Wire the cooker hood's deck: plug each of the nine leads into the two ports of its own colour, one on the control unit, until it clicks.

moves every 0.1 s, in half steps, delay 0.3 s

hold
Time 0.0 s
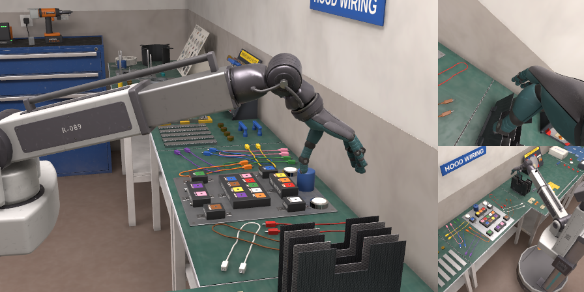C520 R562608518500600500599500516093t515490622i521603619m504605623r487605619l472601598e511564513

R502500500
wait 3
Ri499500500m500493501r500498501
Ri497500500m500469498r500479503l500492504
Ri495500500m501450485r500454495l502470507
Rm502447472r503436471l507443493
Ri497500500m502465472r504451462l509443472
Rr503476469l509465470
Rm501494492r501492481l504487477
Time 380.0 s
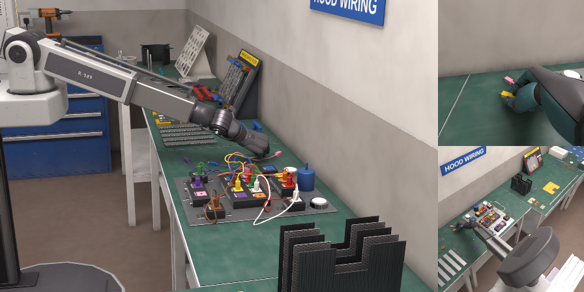C520 R536669711513577563598500480000t516544622i516567623m506536581r492528568l484530559e479624683

R500430454458506510500t501522489i503479495m500499496r500500497
R500440444454508512500t502524487i504476493m500499496
R502450438452508512500t502526486i504473492m500499496
R501460436451508514500t503527485i505472491m500499496
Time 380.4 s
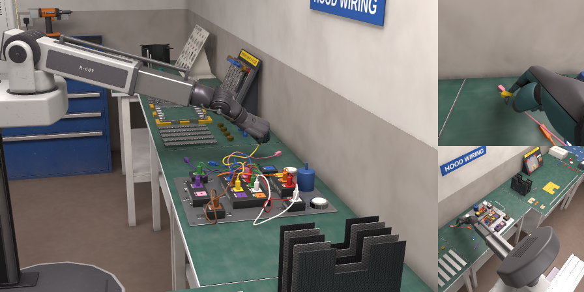C520 R536653703510588545597500477000t516545622i515567623m507537579r492528565l483531556e479604684

R501466436451508514500i505473492
R503474434453508514500m500499497
R505482432453508516500
R509488432453510518500t508526486i497473491m501498498
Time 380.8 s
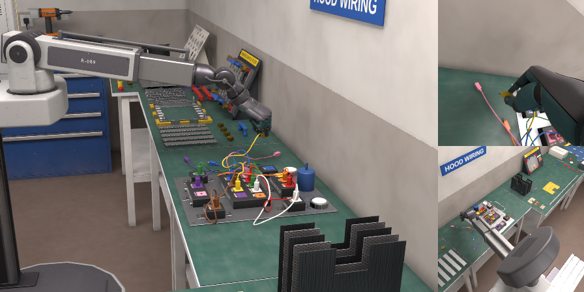C520 R536644689503599512596500471000t515546622i521566623m506536575r492528564l483531556e481591687

R511492432453510518500
R515498433453508518500t511526485
R521504435453508520500
R530512437453508522500
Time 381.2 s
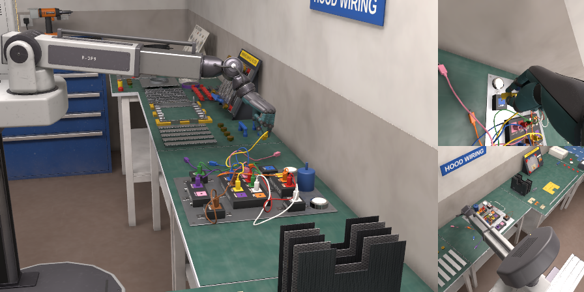C520 R537641675493598482594500465000t512546622i522565623m506536575r492528564l483531556e486588688

R534518441453508522500
R538528446455506520500
R538536452459506520500t508527484m500499497
R530538461473504515500
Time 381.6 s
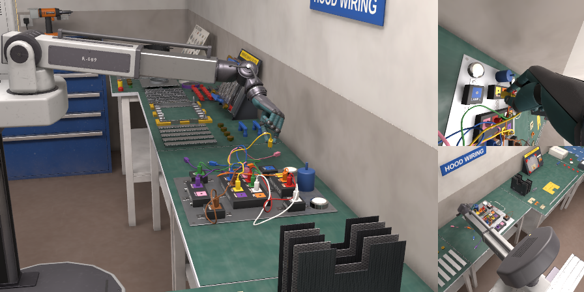C520 R542642658476582448591500458000t517545622i520567623m507535575r492528564l483531556e502594691

R523538471486502509500
R513534479494500502500i500473491m500499498
R510528488
hold
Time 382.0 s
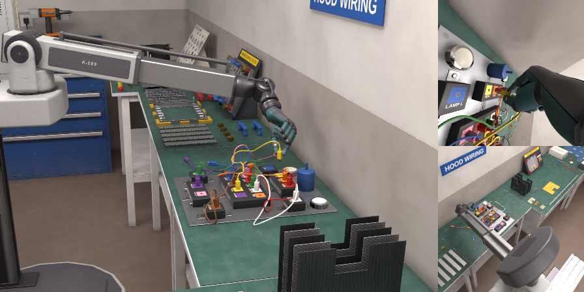C520 R548648649467567434589500455000t520545622i519567623m507534572r492528564l483531556e514606691

R502504498t499526485i504476493m500499498
hold
Rt495525486
Rt494523488i504476493
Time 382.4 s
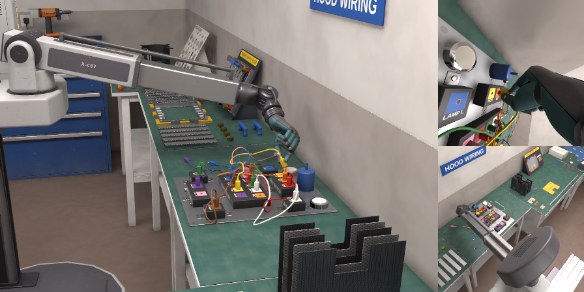C520 R549652647467566433590500456000t526546622i515565623m507533571r492528564l483531556e515610690

Rt494520489i504478494
Rt494519490i503480494
Rt494518491i503481495
Rt495517491
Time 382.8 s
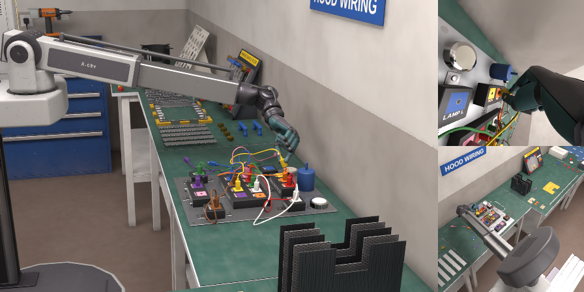C520 R549652647467567433590500456000t524546622i515566623m507533570r492528564l483531556e515610690

Rt496516492i503481496
Rt496516492i503482496
hold
hold
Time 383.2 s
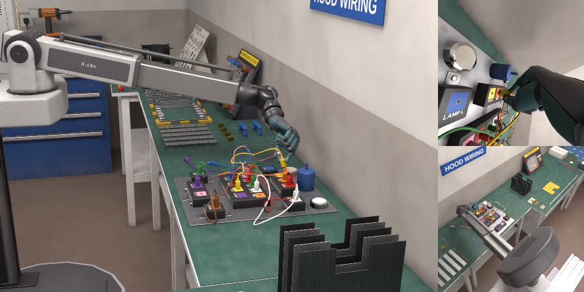C520 R549652647467567433590500456000t521546622i515567623m506533570r492528564l483531556e515610690

R492510504504500512500t497516492
R484518507507500522500
R488514504505500518500
hold
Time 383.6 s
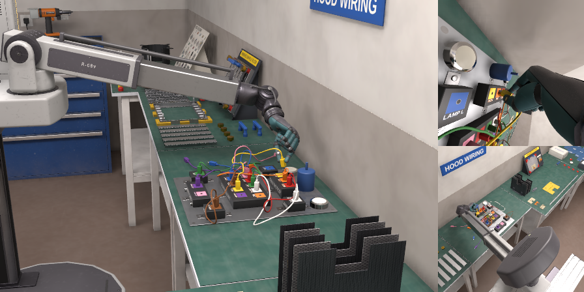C520 R548653648465566434590503456000t519545622i515567623m506533570r492528564l483531556e515610690

hold
hold
hold
Rt497516493
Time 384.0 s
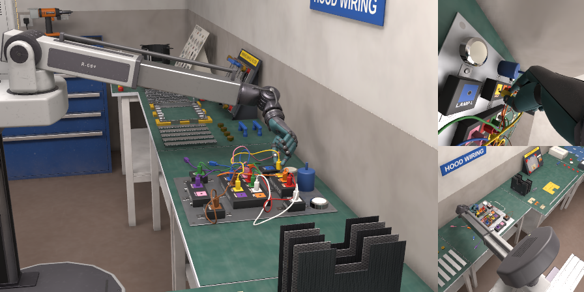C520 R547654648460564435589511456000t518545622i515567623m506533570r492528564l483531556e516610690

hold
hold
hold
R506500498502500500500
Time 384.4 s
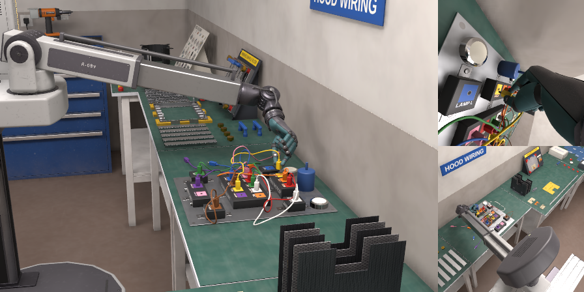C520 R547654648460565435589511456000t517544622i516567623m506533571r492528564l483531556e517610690

R510502498504502502500t499518491i502483496
R508502498
hold
hold
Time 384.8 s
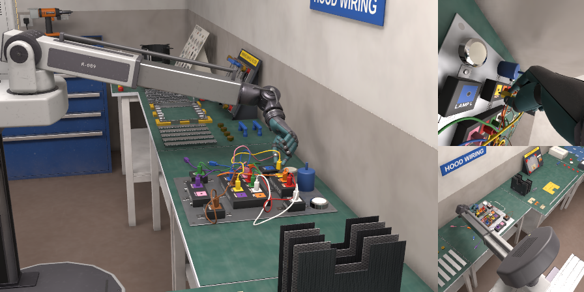C520 R548655648459565436589512455000t516544622i515567623m506533571r492528564l483531556e518610689

hold
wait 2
R500502494498500494500
R500504490498500488500
R502506490498500490500
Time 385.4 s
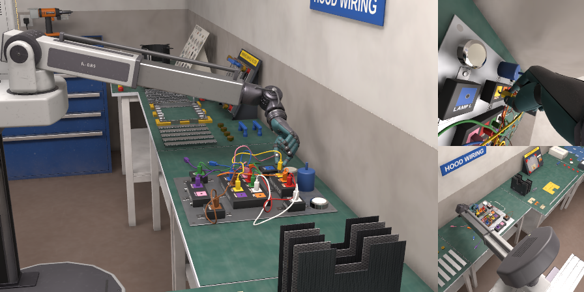C520 R548655648459565437588513455000t516545622i515567623m506533571r492528564l483531556e518610689

R502508492
R504508494
R504506494
R502504498
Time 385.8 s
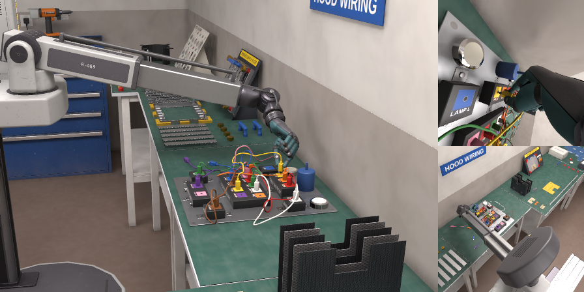C520 R548656646463567436589507455000t516545622i515567623m506533571r492528564l483531556e517612688

R500504500t501517492
R498504504
R498504506
hold
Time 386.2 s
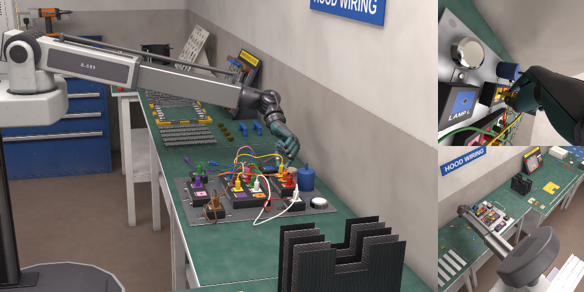C520 R549657646463567435589507455000t515545622i515567623m506533571r492528564l483531556e517613687

R500506500
hold
hold
hold
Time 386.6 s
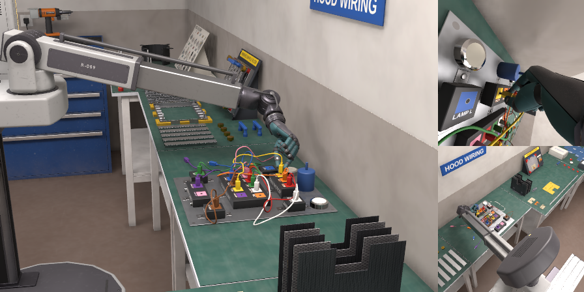C520 R548657646463567435589506455000t516545622i515567623m506533571r492528564l483531556e517613688

R498502496514502493500t501516493i502484497
R498500492527502485500
R496498492533500483500t501515494i502484497
R496500496533500481500i502486497
R496500498535500481500
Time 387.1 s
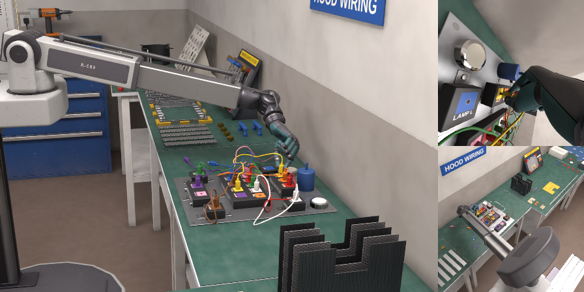C520 R548657646465572440589506455000t516545622i515567623m506533571r492528564l483531556e515610685

R498500500535500481500i502487497
R498500496535500481500t502516493
R498500494533500481500
R496500490533500481500
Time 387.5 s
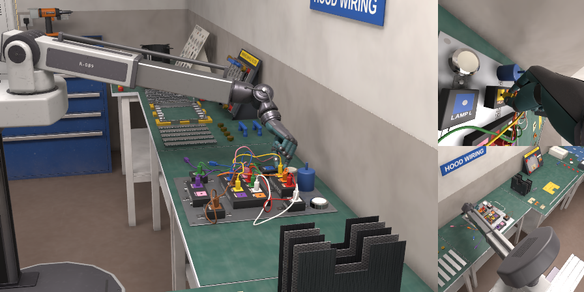C520 R548657646476588460590505456000t516543623i515566623m506533571r492528564l483531556e508604675

R498500492533500481500
R498500494531500481500
R498502496525500485500
R500502500510500496500
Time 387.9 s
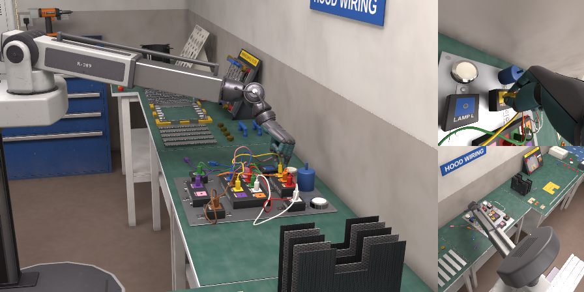C520 R548657646489598483590502457000t516543623i515566623m506533571r492528564l483531556e501602664

R502502502494500504500
hold
hold
hold
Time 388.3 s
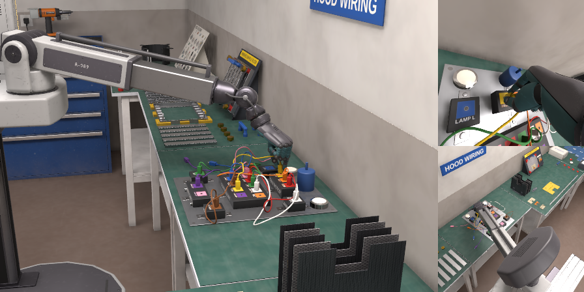C520 R548657646496600495590501457000t516543623i515566623m506533571r492528564l483531556e499602661

R502502500t501523489i503480495m501499500r500501499
R504502498t502526486i504476493
R502504498t502527486m501499499
R502506498r500500498
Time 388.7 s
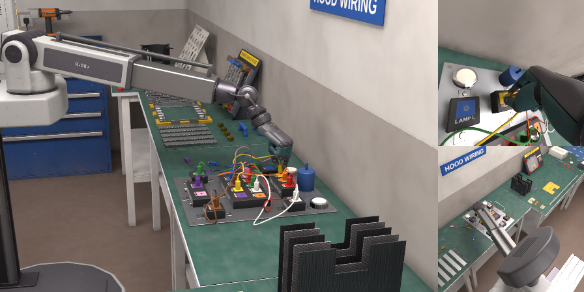C520 R548657646495600493590501457000t516543623i515566623m506533571r492528564l483531556e499602661

R502510500i504476493
R502512502
hold
R500512498
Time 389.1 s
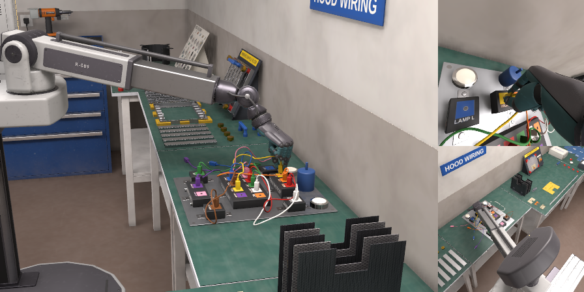C520 R548657645495600493590501457000t516544623i515566623m506533571r492529564l483531556e499602661

hold
hold
hold
R500512498t504534480i505467488
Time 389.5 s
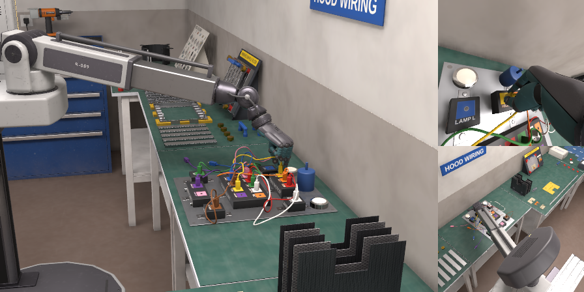C520 R548658645496600493590501457000t516544623i516566623m506533571r492529564l483531556e499603661

R500514496t505535478i506465487
R502516498t505536477i506465486
R502518500i506464486
R500518502
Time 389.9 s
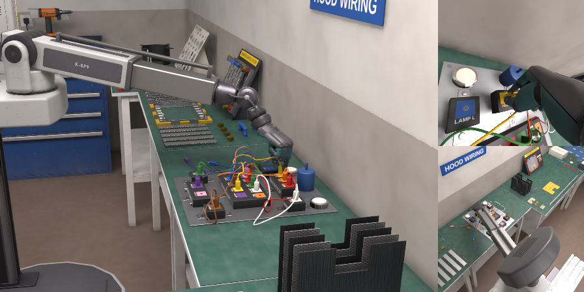C520 R548658645496600493590501457000t516545622i516566623m506533571r492529564l483531556e499603661

R500518500
R498518498
R498518496
hold
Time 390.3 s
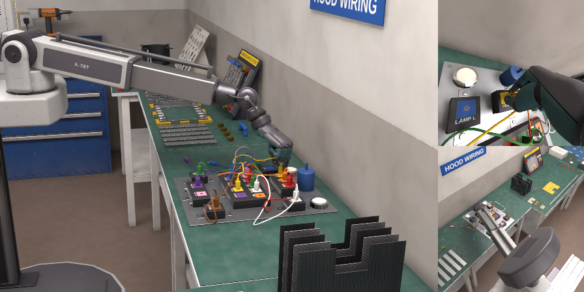C520 R548658646496600493590501457000t516545622i515566623m506533571r492529564l483531556e499603661

R500518498
hold
hold
R502512498t504530481i506467488m501500500r499500500l500500502
